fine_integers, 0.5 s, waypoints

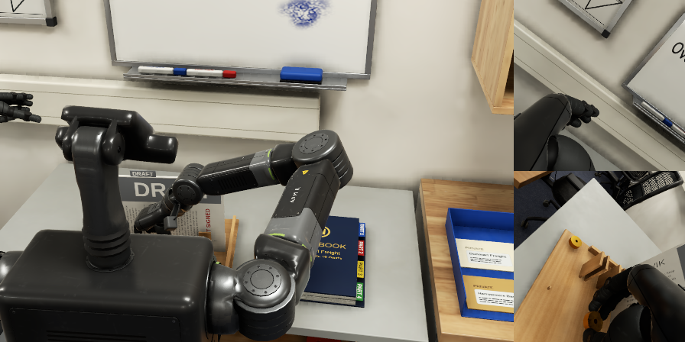R 432 63 946, 12 -2 -99, 12 99 0, 17, tips 16 30 125, 23 63 125, 7 62 126, -10 40 61, -21 40 55. L 527 342 1251, 50 -81 -30, -85 -52 -1, 96, tips 15 12 123, 21 -106 124, 4 -106 125, -13 -107 122, -28 -104 102. Base. Camera -687 -277 1823, 86 8 -50, 9 -100 -1
43218,6288,94611,1846,30128,-145,1706,1565,3028,12466,2339,6307,12480,667,6161,12585,-951,4034,6067,-2094,3973,5472,52749,34189,125103,18735,-10626,13848,9600,1503,1197,12309,2111,-10566,12424,396,-10619,12530,-1255,-10690,12154,-2814,-10437,10222,0,0,0

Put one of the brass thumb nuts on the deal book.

40963,-3115,100312,-776,30165,25,166,1559,4584,12014,2289,5756,12380,546,5258,12185,-1045,4156,5657,-2107,4082,5201,52737,34090,125129,18745,-10627,13845,9600,1500,1194,12310,2112,-10563,12425,396,-10616,12531,-1257,-10691,12154,-2815,-10435,10223,-1,-16,-2
